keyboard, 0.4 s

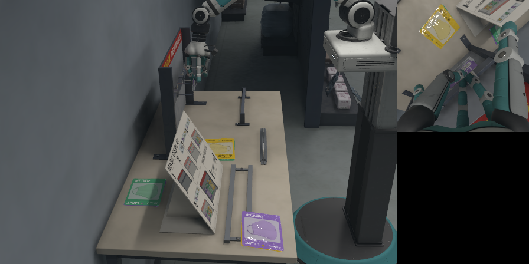R -49 722 1800, -15 96 -24, -98 -11 18, 0, tips 0 -4 146, 100 -32 140, 6 8 148, -7 8 147, -98 -32 141. Base. Camera 1057, -2 48 88, 100 5 0

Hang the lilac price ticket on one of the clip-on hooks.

> f4 x1 thumb 0 0 -1 middle -2 1 0
